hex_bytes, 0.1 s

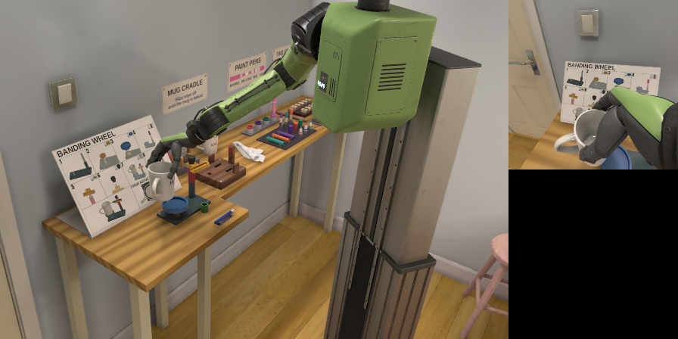R -244 682 1249, -35 85 -41, -77 0 64, 75, tips 13 5 124, 21 96 127, 4 94 126, -13 91 121. Base. Camera 892, 2 47 88, 100 -5 0

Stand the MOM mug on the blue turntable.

80080080080080080060D800800800800800800800800800800800800803800780
